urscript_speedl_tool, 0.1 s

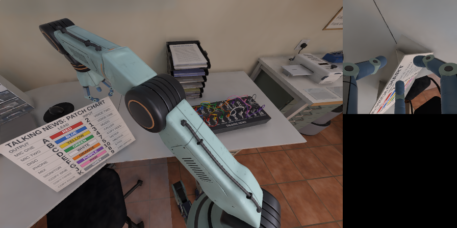R -332 369 412, -10 99 13, 60 16 -78, 52, tips 0 -34 147, 30 17 147, -30 17 147. Base. Camera 1394, 0 79 62, 100 0 0

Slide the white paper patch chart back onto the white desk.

speedl(in_tool([-0.015, 0.028, 0.079, 0.00, 0.00, 0.00]), a=5)
rq_move(162)
set_thumb([0.000, 0.000, 0.000])
set_index([0.000, 0.000, 0.000])
set_middle([0.000, 0.000, 0.000])
set_base([0.000, 0.000, 0.00])
